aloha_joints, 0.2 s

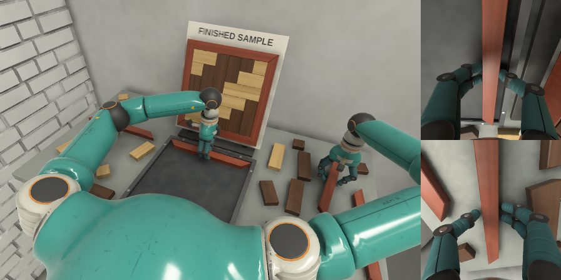R joints 115 95 -100 94 105 -76 -50, 496 -449 22, 0 0 -100, 34 94 0, 37, tips 0 -28 145, 12 27 146, -12 27 146. L joints 107 34 -65 84 -94 98 62, 518 1 26, -1 1 -100, 98 -18 -1, 24, tips 0 21 145, 12 -21 146, -12 -20 146. Torso joints 401. Base. Camera -137 -122 680, 74 13 -66, 20 -98 3
[1.860, 0.595, -1.131, 1.475, -1.645, 1.713, 1.087, 0.19, 0.000, 0.021, 0.145, 0.012, -0.021, 0.146, -0.012, -0.020, 0.146, 2.010, 1.664, -1.750, 1.636, 1.829, -1.326, -0.877, 0.29, 0.000, -0.028, 0.145, 0.012, 0.027, 0.146, -0.012, 0.027, 0.146, 0.401, 0.000, 0.000, 0.000]

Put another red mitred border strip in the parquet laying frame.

[1.861, 0.609, -1.132, 1.526, -1.673, 1.696, 1.122, 0.18, 0.000, 0.022, 0.145, 0.012, -0.021, 0.146, -0.012, -0.020, 0.146, 2.008, 1.664, -1.750, 1.637, 1.828, -1.324, -0.877, 0.22, 0.000, -0.023, 0.145, 0.012, 0.022, 0.146, -0.012, 0.022, 0.146, 0.401, 0.000, 0.000, 0.000]
